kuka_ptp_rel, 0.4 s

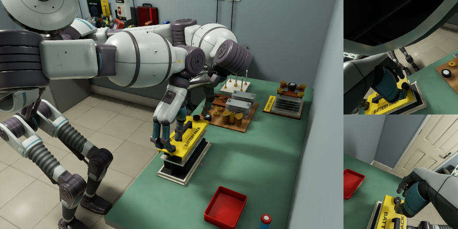R joints 154 23 -115 96 106 -110 168, 725 -110 155, 1 0 -100, -24 -97 0, 32, tips 21 31 153, 34 84 155, 9 84 155. L joints 132 26 -87 77 127 -116 -118, 732 79 158, -1 -2 -100, 100 3 -1, 32, tips 21 -31 153, 33 -84 155, 9 -84 154. Torso joints 265. Base. Camera 1040 -680 674, -40 74 -54, 89 45 -5

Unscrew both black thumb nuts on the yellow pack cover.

R: PTP_REL {A1 1.38, A2 -1.31, A3 -3.04, A4 -1.62, A5 3.98, A6 1.63, A7 2.88}
L: PTP_REL {A1 2.31, A2 -0.73, A3 -4.15, A4 0.15, A5 0.36, A6 0.26, A7 -5.39}
L: GRIP(32.5)
SET_torso({t1 1.1})
